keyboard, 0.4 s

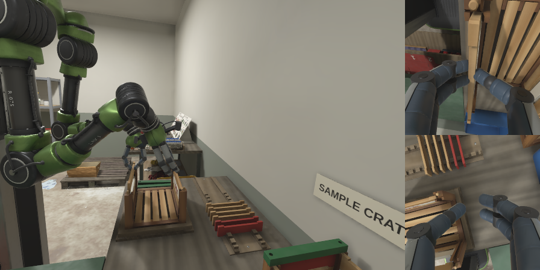R -81 218 587, 45 89 6, 9 2 -100, 18, tips 0 -18 146, 12 17 146, -12 17 146. L -287 316 832, -2 95 -32, 97 9 21, 3, tips 0 9 143, 12 -11 145, -12 -10 145. Base. Camera 490, 1 18 98, 100 -6 0

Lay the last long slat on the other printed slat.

L> d1 f2 s1 i1 j1 x2
